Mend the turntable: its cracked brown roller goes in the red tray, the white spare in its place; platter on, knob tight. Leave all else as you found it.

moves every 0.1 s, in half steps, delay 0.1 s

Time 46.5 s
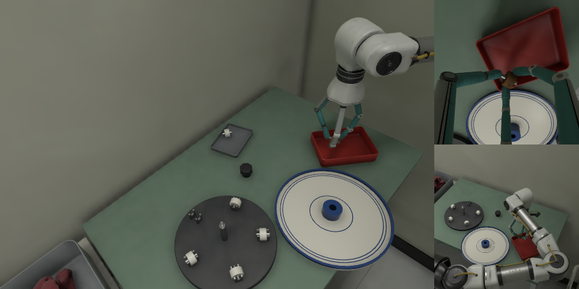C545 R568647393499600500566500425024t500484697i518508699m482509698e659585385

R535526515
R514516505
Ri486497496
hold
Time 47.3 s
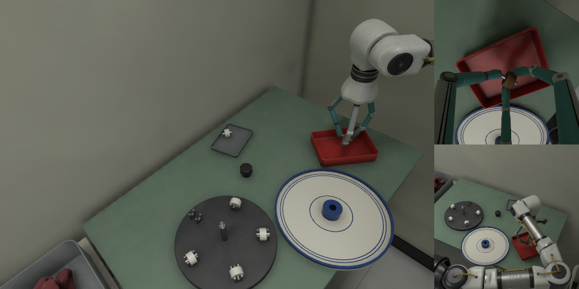C545 R576652397500600500565500424024t500484697i518509699m482509698e667587383

R500542498
R500536498
R502530500t500502499i490497497m510497497
R504518500500498500500t500501500i497499499m503499499
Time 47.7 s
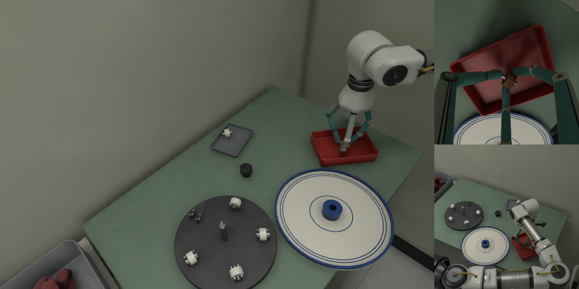C545 R576658397500600500565500424024t500484697i518509699m482509698e667590383

R504508500t500499500i501500500m499500500
R504502500500498502500t500499500i501501500m499501500
Rt500498500i501501500m499501500
R504498500t500497500i502501500m498501500
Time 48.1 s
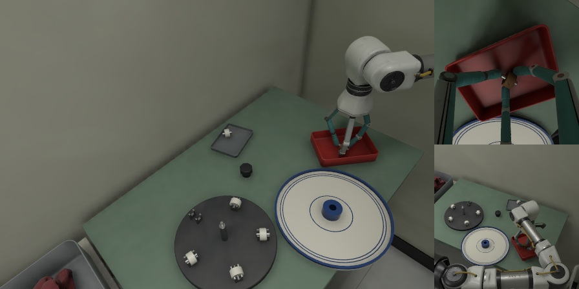C545 R576661397500600500566500425027t500483697i519509699m481509699e667591383

R506498500500500500500t500497500i502502500m498501500
Rt500497500i502502500
Rt500496501i502502500m499502500
Rt500495502m499502501
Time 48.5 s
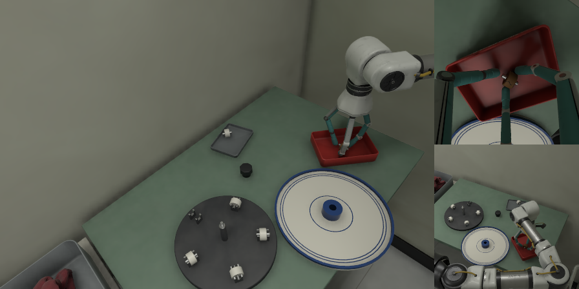C545 R576661397500600500566500425033t500480697i521511699m479511699e668591383

R504494498t500493502i503503500m497503501
R504480498t500494501m496503500
R504462500t500499500i500501500m500501500
R498442500
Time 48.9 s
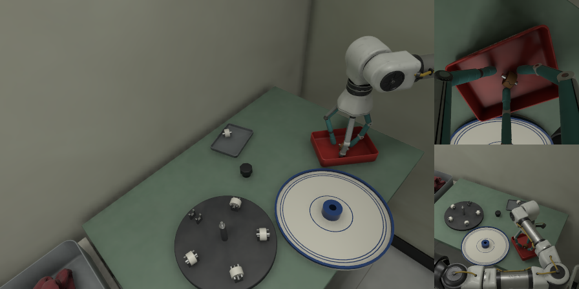C545 R576660397500600500566500425043t500472699i524514699m476514699e668591383

R488432502502500500500t500502500
R462444507504500500500e456476514
R432462511506500500500e435476519
R403480518508500502500
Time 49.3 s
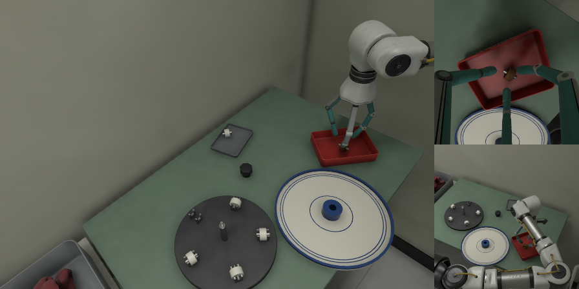C545 R575651398500600501566501425041t500474699i523514699m477514699e666588384

R381488523510500502500
R373494525512500502500
R369498529512500502500
R369498529514500503500e380490507
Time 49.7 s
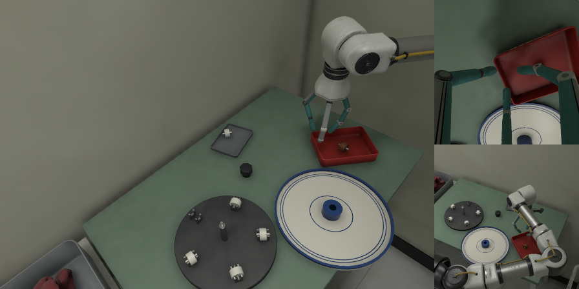C545 R557649402499600505566504425040t500474699i523514699m477514699e648585387

R369498529514502503500
R369496529514502503500
R369498529512502504500
R369498529512500504500
